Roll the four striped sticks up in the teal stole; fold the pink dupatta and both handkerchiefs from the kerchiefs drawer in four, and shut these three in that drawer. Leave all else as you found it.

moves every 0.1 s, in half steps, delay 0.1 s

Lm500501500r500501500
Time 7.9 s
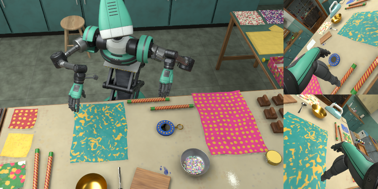C549 R412810505500600500474500404096t515488623i521606624m504606625r487607622l472604602e365794587 L539793523500600499526501597096t515512623i521394624m504394625r487393622l472396602e586804593

R507500503t500506501i500494501m500494500r500494500l500496502 L502500502t500494501i500506501m500506500r500506500l500504502
R519500507500498500500t500511501i500489501m500488500r500488500l500491504 L507504503500498500500t500489501i500511501m500512500r500512500l500509504
R539498514500494500500t500511501i500488501m500488500r500488500 L515508504500494500500t500488501i500512501m500512500r500512500
R556498519500492500500t500512500i500488500m500488500r500488500 L521512505500492500500t500487500i500512500m500512500r500512500
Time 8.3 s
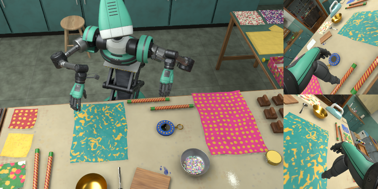C549 R415810506500600500475500403085t515497624i521596626m504597625r487597622l472598605e366794587 L540793524500600499525501597085t515503624i521404626m504403625r488403622l472402605e585804593

R567500524500490500500t500512500i500489500m500488500r500488500l501495503 L523516504500490500500t500488500i500511500m500512500r500512500l501505503
R569502525500490500500t500501500i500501500m500499500r500495500l501493503 L525516506500490500500t500499500i500499500m500501500r500506500l501507503
R571502525500490500500t500512500i500495500m500497500r500494500l500490502 L525518506502490500500t500489500i500505500m500503500r500506500l500510502
R573502527500492500500t500503500i500497500m500497500r500497500l500494501 L525520506502490498500t500497500i500503500m500503500r500502500l500506501
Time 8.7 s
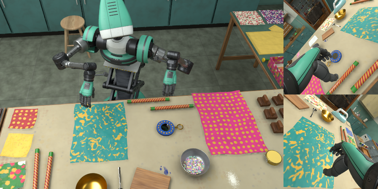C549 R429811511500600500482500402067t515506625i521588626m504588625r488586622l473590609e370793584 L546797525499600499518501598066t515494625i521412626m504412625r488415622l473410609e584811594

R573502527500492500500t500503500i500497500m500495500r500497500l500496500 L523520506500490498500t500497500i500503500m500505500r500502500l500504500
R571502527500490500500t500502500i500499500m500499500l500499500 L523520506500490500500t500498500i500501500m500501500r500501500l500501500
R571502527500490500500t501516498i500492499m500497499 L523522504500490500500t501484498i500508499m500503499e499518520
R571504527500492500500t500501500i500498500m500498500 L521522505500490500500t499500500i500502500m500502500e502512524
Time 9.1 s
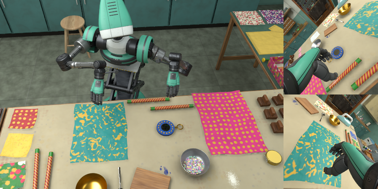C549 R445811516499600500488500401056t515513625i521583626m504584625r488583622l472584609e377793580 L551801526499600500510500600055t515487625i521417626m504416625r488417622l472416609e583817596

R573504527500492498500t500496500e536480486 L521522505500492498500t500505500e501512522
R573504527500492500500e531462489 L519524505502492500500e502512524
R571504527500492500500e535464490 L517526503502492500500t500503500e500512524
R569506527502492500500e541482489 L517526503500492500500
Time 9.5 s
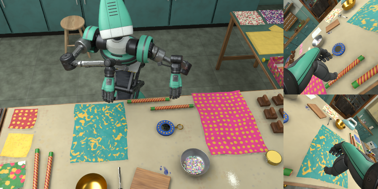C549 R461812522499600500494500400054t515513624i521582626m504582625r488583622l472584609e385788577 L555807527500600500503500600055t515488624i521418626m504418625r488417622l472416609e583820601

R571506527502492500500 L515526504500492500500
R571506529500492500500 L512528502500492500500
R571506529500492498500 L511530502500494498500
R571508527500492498500e548480494 L511530502500494498500
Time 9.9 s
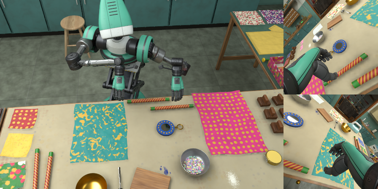C549 R477813528499600500500500400055t515512624i521582626m504582625r488583622l472584609e395785574 L558813527500600500497500600055t515488624i521418626m504418625r488417622l472416609e582824605

R569510527500492500500e546462499 L511528502500494500500
R569510527500492500500e545450505 L509530503500496500500
R569512529500494498500e550450508 L509530503500496500500
R569514527500494498500e552458510 L506530501500496500500
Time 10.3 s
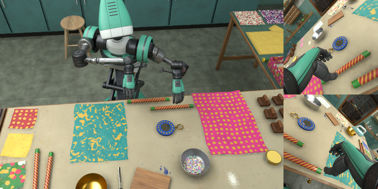C549 R492816533500600500506500400055t515512624i521582626m504582625r488583622l472584609e406778574 L560820527500600500494500600055t515488624i521418626m504418625r488417622l472416609e580829608

R567522528500494500500e558474509 L504532501500496500500
R565528526500494500500 L504530501500496500500
R554538522 L504530501500496500500
R537552516 L502530502
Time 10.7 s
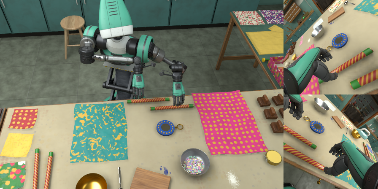C549 R507821539500600500510501401055t515512624i521582626m504582625r488583622l472584609e418772575 L562826527500600500491500600055t515488624i521418626m504418625r488417622l472416609e578833613

R522550511e522528497 L500524500500498500500
R511538506e509532494 L500516500
R504522501 L500508500
R500508500 L500502500
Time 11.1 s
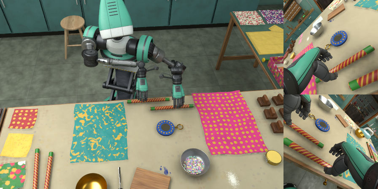C549 R512831541500600500510501401055t515512624i521582626m504582625r488583622l472584609e423778575 L562831527500600500489500599055t515488624i521418626m504418625r488417622l472416609e576836615

hold
hold
R500500500t500501500m500499500l500499500 L500500500t500499500m500501500l500501500
R500506500t500504500i500496500m500495500r500495500l500495500 L500506500t500496500i500504500m500504500r500505500l500505500
R500516502l500496500 L500516500
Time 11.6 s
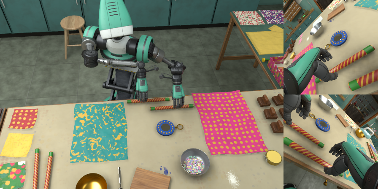C549 R512831541500600500511500401055t515512624i521582626m504582625r488583622l472584609e423779574 L562831527500600500489500599055t515488624i521418626m504419625r488417622l472416609e576836616

R499526504i500499500m500499500 L500526500i500501500m500501500
R498534502t500510499i500495499m500498499 L500534500t500489499i500505499m500503499r500501500
R498538502t500501500i500498500m500499500e499528496 L500538500t500498500i500503500m500501500
R501536504t500498500i500499500e497544494 L500536500t500502500i500501500
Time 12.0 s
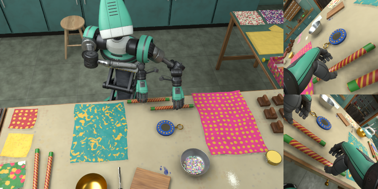C549 R511837541500600500510500401045t515518624i521578626m504578625r488578622l472580609e423781574 L562837527500600500489500599045t515482624i521422626m504422625r488422622l472420609e575838618

R500528502e499538496 L498528500
R500520500e500526498 L500520500
R500510500e502514500 L500508500
hold
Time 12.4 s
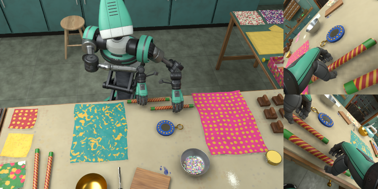C549 R511843541500600500510500401045t515517624i521577626m504577625r488578622l472580609e423788573 L562843527500600500489500599046t515484624i521423626m504423625r488422622l472420609e573840622

hold
hold
Rt500502500i500497500m500497500r500497500l500497500 L500500500t500497500i500503500m500503500r500503500l500503500
Rt500508500i500491500m500491500r500491500l500491500 Lt500492500i500509500m500508500r500508500l500509500
Rt500512500i500487500m500488500r500488500l500488500 Lt500488500i500513500m500512500r500512500l500512500
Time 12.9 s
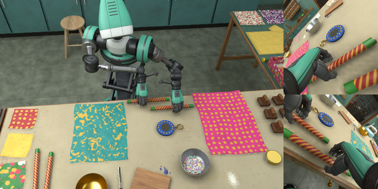C549 R512844541500600500510500401045t515517624i521576626m504576625r488577622l472579609e423789573 L562844527500600500489500599045t515483624i521424626m504423625r488423622l472421609e573840622

Rt500511500i500487500m500488500r500488500l500488500 Lt500489500i500513500m500512500r500512500l500512500
Rt500510500i500494500m500495500r500494500l500495500 Lt500496500i500506500m500505500r500505500l500505500
Rt500499500m500499500r500494500l500494500 Lt500505500m500505500r500505500l500504500
Rt501506498i500495498m500499499r500495500l500495500 Lt501493498i500505498m500501499r500506500l500505500
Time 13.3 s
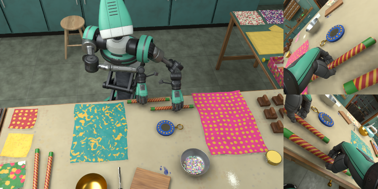C549 R512844541500600500511500401021t515527625i521563626m504564626r488564622l472566609e423789573 L562844527500600500489500599022t515473625i521437626m504436626r488436622l472435609e573840622

Rt501514495i500491497m500496498r500497499 Lt501484496i500509497m500503498
Rt502521493i499489496m500495498r500496499 Lt502477493i499511496m500504497r500504499
Ri499490497 Lr500505498
Rt501520494i499488496m500494498l501498500 Li499512496m500504499l500502500
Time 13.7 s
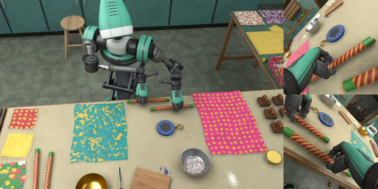C549 R511844541500600500511500401019t516528624i521562625m504563625r487562622l472561609e423789573 L562844527500600500489500599019t516473624i521439625m504438624r487439622l472439609e573840622

Rr501496498 Lt500480494
Ri500487496 Li500513496
Rl500499500
hold
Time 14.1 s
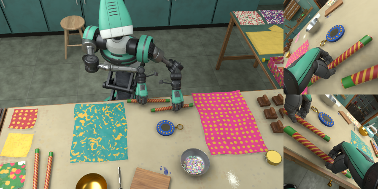C549 R512844541500600500511500401019t516529624i521562625m504562625r488561622l473559609e423789573 L562844527500600500489500599019t516472624i521438625m504438625r487440622l472441609e573840622

Rm501496498r500498499
hold
hold
hold
hold
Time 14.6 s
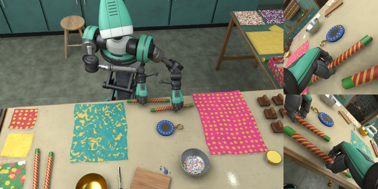C549 R512844541500600500510500401019t516529624i521562625m505562625r487561622l473559609e423789573 L562844527500600500489500599019t516472624i521438625m504438625r487440622l472441609e572840622

R500490502 L500490502
R500480502t499520494 L500480502t498480494
R500468500 L498468500
R498458500 L498458498
R496452499 L499450496
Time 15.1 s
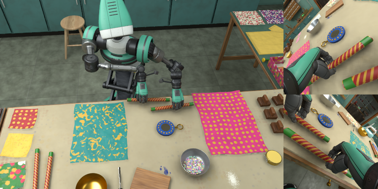C549 R512840541500600500511500401019t516528624i521562626m505562625r487561621l473559609e423787573 L562840527500600500489500599019t515472624i521438625m504438625r487440622l472441609e573839620

R493450497 L497450492
R485454492e482472501 L493454483
R476458488e478462501 L490458473
R473464484e474468502 L487464468e523460464
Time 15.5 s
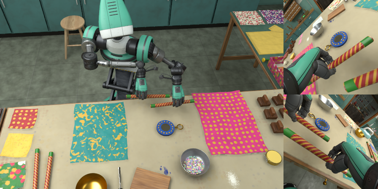C549 R510830541500600500510500401019t516528624i521562626m505562625r487561621l473559609e421782574 L561830525500600500489500599019t515472624i521438625m504438625r487440622l472441609e577834613

R473468482e474480500 L487470468e520460471
R477476485e478482501 L490478473
R484486490e482482503 L491486483
R491494495 L496492490
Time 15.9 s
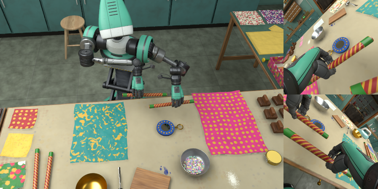C549 R504823537500600500511500401019t516528624i521562626m505562625r487561621l473559609e416777574 L559824519500600501489499599019t515472624i521438625m504438625r487440622l472441609e581826606

L500496498
hold
hold
hold
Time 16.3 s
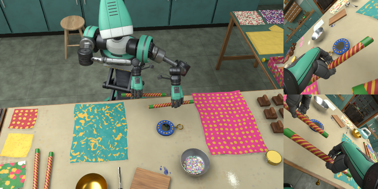C549 R503823537500600500511500401019t516528624i521562626m505562625r487561621l473559609e415775574 L558823518500600500489500599019t515472624i521438625m504438625r487440622l472441609e582825605

B504496506
B510489516
B518481528
R493498497 B525475538
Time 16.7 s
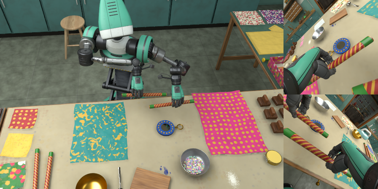C549 R504823536499600500513500401019t516528624i521562626m505562625r487561621l473559609e415775572 L559823519500600500487500599019t515472624i521438625m504438625r487440622l472441609e580825606

B531469547
B536465553
B539462558
Lt498480494r501505498 B541461561
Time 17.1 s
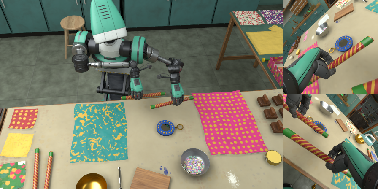C549 R503823532500600500526500403019t516528624i521562626m505562625r487561621l473559609e410775556 L560823522500600500474500597019t515472624i521438625m504438625r487440622l472441609e569825612

B540461561
B539463558
B536466554
B532469548
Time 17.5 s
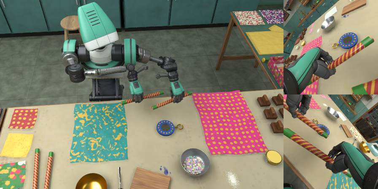C549 R502823527500600500543500410019t516528624i521562626m505562625r487561621l473559609e407775534 L561823527500600500457500590019t515473624i521439625m504439625r487440622l472441609e554825618

B525474539
B518481529
B511489518
hold
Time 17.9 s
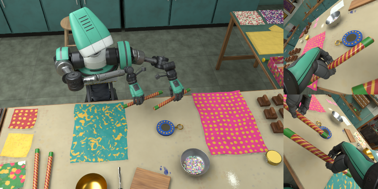C549 R503823523500600501554500416019t516528624i521562626m505562625r487561621l473559609e408775519 L561823531500600500446500584019t515473624i521439625m504439625r487440622l472441609e543825620

hold
hold
hold
hold
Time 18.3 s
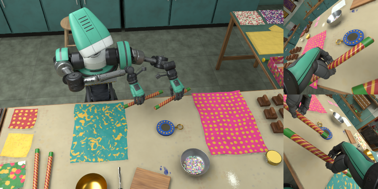C549 R504823524500600500555500416019t516528624i521562626m505562625r487561621l473559609e409775517 L562823532500600500445500584019t515473624i521439625m504439625r487440622l472441609e543825620

hold
hold
hold
R488498498500502500500 L493496497500502500500
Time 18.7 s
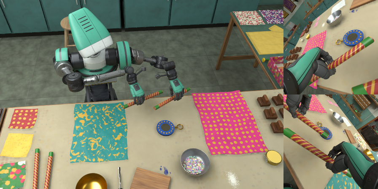C549 R504823524500600500555500416019t516528624i521562626m505562625r487561621l473559609e408775517 L561823532500600500445500584019t515473624i521439625m504439625r487440622l472441609e542825620

R472498492500504500500 L485494492500506500500
R455498485500506500500 L474490488500510500500
R442500479500508500500 L465488485500512500500
R433500474500510500500 L462490480498514500500
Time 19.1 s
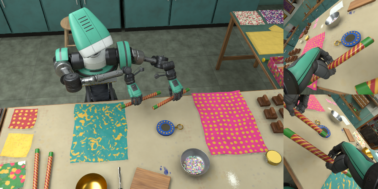C549 R498823522500600500552500415019t516528624i521562626m505562625r487561621l473559609e404775515 L558822530500600500449500586019t515473624i521439625m504439625r487440622l472441609e543824619

R431498471500510500500 L462490478498514500500
R432498468500510500500 L462492476500512500500
R434498466500512500500 L464494475500512500500
R434500464500512502500 L463496473500512500500
